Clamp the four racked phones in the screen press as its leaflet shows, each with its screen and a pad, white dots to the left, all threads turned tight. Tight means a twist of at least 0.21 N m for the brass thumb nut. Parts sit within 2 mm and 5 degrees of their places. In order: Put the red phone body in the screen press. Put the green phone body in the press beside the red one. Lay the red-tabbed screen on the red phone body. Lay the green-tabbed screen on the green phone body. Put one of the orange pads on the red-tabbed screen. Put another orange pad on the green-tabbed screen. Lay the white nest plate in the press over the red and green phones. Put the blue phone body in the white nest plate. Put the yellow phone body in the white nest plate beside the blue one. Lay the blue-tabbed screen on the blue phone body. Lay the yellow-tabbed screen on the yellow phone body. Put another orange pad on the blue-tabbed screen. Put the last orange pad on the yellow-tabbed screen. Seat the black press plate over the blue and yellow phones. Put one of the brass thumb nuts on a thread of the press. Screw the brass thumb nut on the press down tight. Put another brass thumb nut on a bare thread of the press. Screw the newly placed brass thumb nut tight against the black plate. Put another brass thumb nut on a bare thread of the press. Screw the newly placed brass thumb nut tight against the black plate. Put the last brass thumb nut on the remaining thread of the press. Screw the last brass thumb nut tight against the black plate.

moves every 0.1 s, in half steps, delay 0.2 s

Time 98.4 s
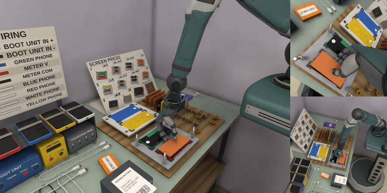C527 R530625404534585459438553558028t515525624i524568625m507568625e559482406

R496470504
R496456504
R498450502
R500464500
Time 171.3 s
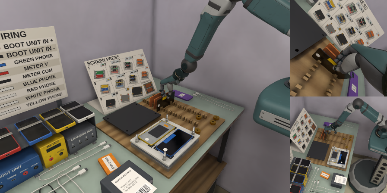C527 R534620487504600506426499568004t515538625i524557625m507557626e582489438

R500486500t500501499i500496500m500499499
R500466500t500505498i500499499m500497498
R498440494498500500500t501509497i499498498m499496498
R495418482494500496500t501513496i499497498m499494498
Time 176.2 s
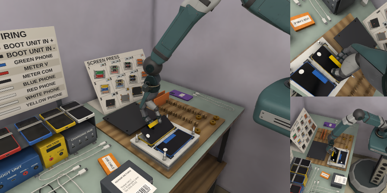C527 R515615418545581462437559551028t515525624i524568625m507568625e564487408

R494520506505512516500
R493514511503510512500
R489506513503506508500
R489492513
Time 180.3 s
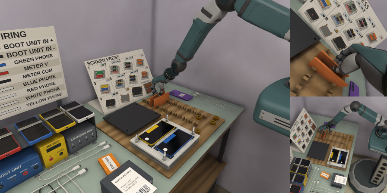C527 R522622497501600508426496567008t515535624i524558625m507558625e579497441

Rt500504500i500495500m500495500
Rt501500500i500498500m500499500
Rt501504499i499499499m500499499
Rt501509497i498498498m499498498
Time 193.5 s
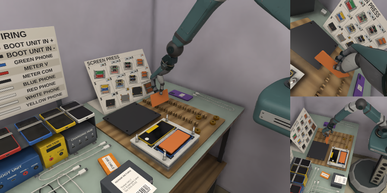C527 R522605466519596480428528563000t515540624i524555626m506555625e580480426

R467492392478498471500
R466492390480498469500
R469496392482498469500
R471508400486498471500
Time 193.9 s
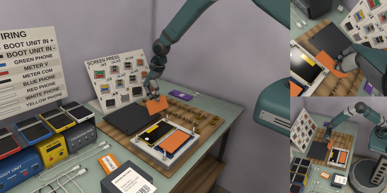C527 R516603443537586465434551556000t515540624i524555626m506555625e574481418

R474522414488498473500
R484540443493498480500
R492552472
R500536494
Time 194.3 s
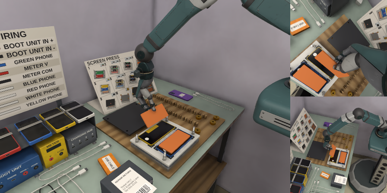C527 R511605423554573458446568549000t515540624i524555626m506555625e565487411

R500514502500500500500
hold
hold
hold
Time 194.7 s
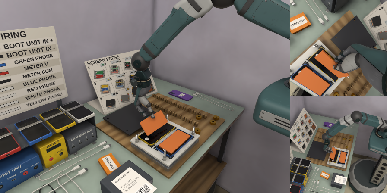C527 R510611421556572458447570549000t515540624i524555626m506555625e561493410

hold
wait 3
R506514498497500492500
R512528495495500486500
R512530493
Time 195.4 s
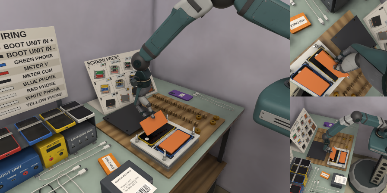C527 R510611421556572458447570548000t515540624i524555626m506555625e561493410

R510518493498500496500
R508506493
hold
hold
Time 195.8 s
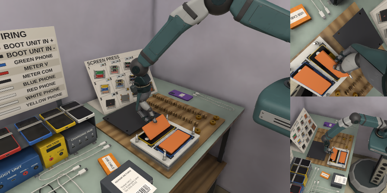C527 R513616420560567456452574547000t515540624i524555626m506555625e558498411

hold
Ri498493498m500494497
Rt501508498i498495499m500496498
R500500500500500500500t500503499i500498499m500499499
Rt500499500i501501500m500501500
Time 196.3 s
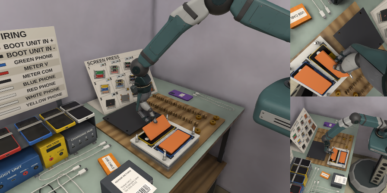C527 R513616420560567456452574547000t515540624i524555626m506555625e558498411

Rt500497500i501504500m500503500
Rt500495500i500506500m500505500
Rt500487500i499514500m500514500
Rt500489500i499511500m500511500
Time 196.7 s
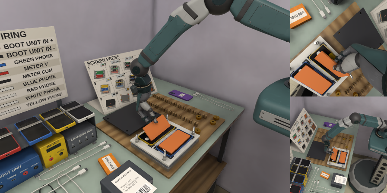C527 R513616420560567456452574547004t515537625i525556626m506557625e558498410

Ri500506500
Rm500501500
hold
R500500502500500502500
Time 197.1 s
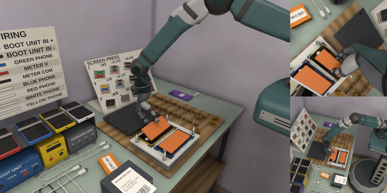C527 R513616420560567456452574547028t515526625i524568626m506569626e558498410

R500502502503502508500
R502504502505502514500
R502506500507504516500
R502506502507504516500
R502506502507504518500
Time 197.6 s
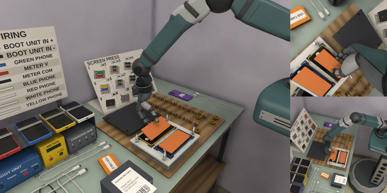C527 R513617420556571457449571549029t515525625i524568626m506569626e559496410

R502506502507504518500
R502506502507504518500
R500506502505504516500m500499500
R496504504505504514500
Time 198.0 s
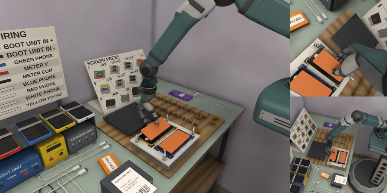C527 R513618420546579459442562553029t515525625i524568626m506569626e562492410

R494504506505504512500
R491504511
R487502513500502502500
hold
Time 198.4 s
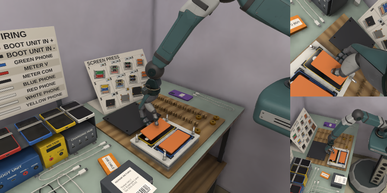C527 R512620421537584461438554557028t515525625i524568626m506568626e563489410

hold
hold
hold
hold
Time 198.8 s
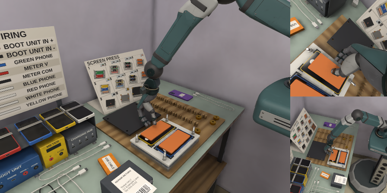C527 R510620423536585461438553558028t515525625i524568626m506568626e563490410

hold
R498500500
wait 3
R506500496
R510500493500498500500
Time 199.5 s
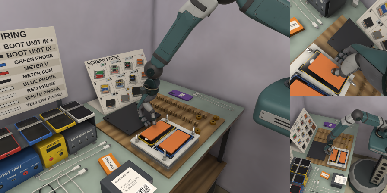C527 R510620423536585461438553558028t515525625i524568626m506568626e562491410

R511500489
R509500487
R507500487
R507500489
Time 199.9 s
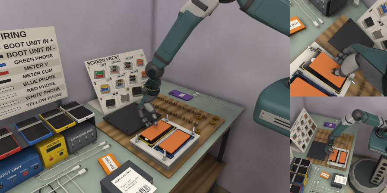C527 R511620422536585461437553557028t515525625i524568626m506568626e563490410

R506500494
R502498498
R498484502
R494468504
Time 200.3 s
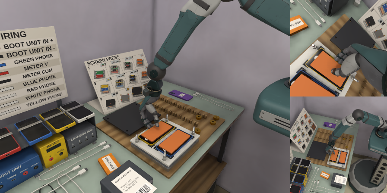C527 R513620419536585461437553557028t515525625i524568626m506568626e563489409

R496454504
R498450502
R500466500
hold
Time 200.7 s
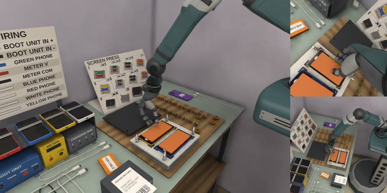C527 R512615420536585461437553557028t515525625i524568626m506568626e565485408

hold
hold
B504500500
B516500500
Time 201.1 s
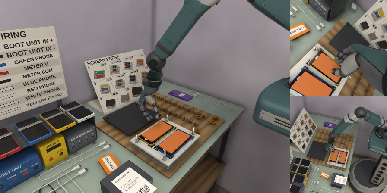C527 R512610420536585461437553557028t515525625i524568626m506568626e567483408

B533500500
B545500500
B549500500
B544500500
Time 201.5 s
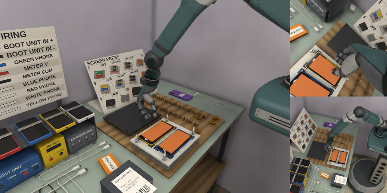C527 R509610424536585461437553557028t515525625i524568626m506568626e563483413

B532500500
B515500500
hold
hold
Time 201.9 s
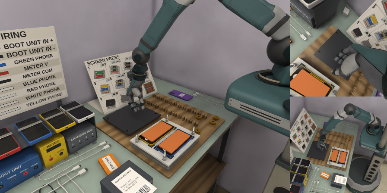C527 R497611439536585461438553557028t515525625i524568626m506568626e552483426

R502498500
hold
hold
hold
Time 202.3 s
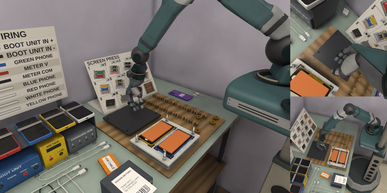C527 R497610439536585461437553557028t515525625i524568626m506568626e551483427

R480504523500500502500t500495500i500505500m500505500
R457508551502502504500t500493500i500507500m500507500
R441512574502502504500
R432514583502502504500
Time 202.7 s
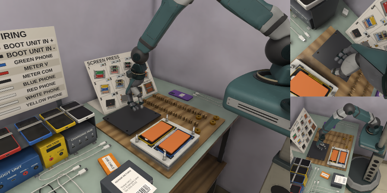C527 R495610441536585461437552557030t515524625i524569626m506569626e551484428

R430514587504500506500
R432514583504500506500
R443512570504500506500
R458508553
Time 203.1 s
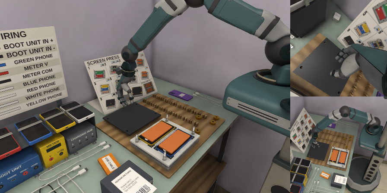C527 R481613457533586462437550559042t515518625i524575626m506575626e546496435

R478504530502500504500
R493502511
hold
hold
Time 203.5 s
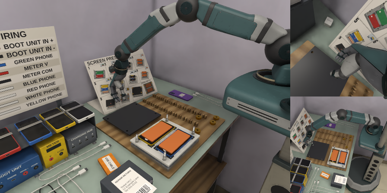C527 R472615469531588464435548560042t515518625i524575626m506575626e543507440

R500524500502500504500
R502550498502500506500
R504564498502502506500
R502560498502502506500
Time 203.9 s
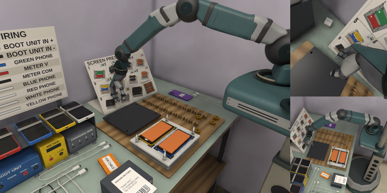C527 R472617469530589465435546560042t515518625i524575626m506575626e543507440

R504548498
R504532498500498498500
R504514496495498492500
R506504494495498488500
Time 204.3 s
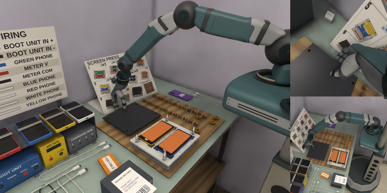C527 R472629468527590465434543561042t515518625i524575626m506575626e541513441

R509498489495498488500
R513498487495498492500
R519500483498498494500
R523500480
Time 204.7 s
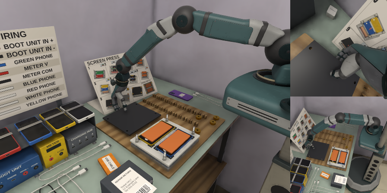C527 R474630467533587463436549559043t515518625i524577626m506576626e541517441

R523500478i499498499
R521500479
R521500481i499498499m500499499
R519498483
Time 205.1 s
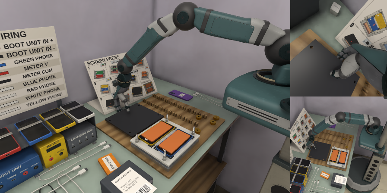C527 R478630463535586463436551558043t515518625i524576626m506576626e541513440

R511492491i500498500
R504484498
R500480500500500498500
R502476498i500497500m500500501
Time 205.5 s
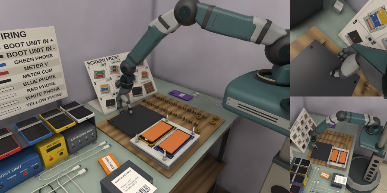C527 R481630460535586463436551558043t515518625i523576625m506575625e542509439

R506468494500498498500
R509458491498498498500
R513450487498500496500i500496500
R517446485498500496500
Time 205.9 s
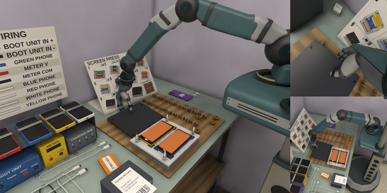C527 R482625460536585462437552557043t515518625i524577625m506576626e543506438

R521448483498498496500i500496500
R523450478498498496500
R526452476498500496500i499496499m500499499
R526452476498500496500
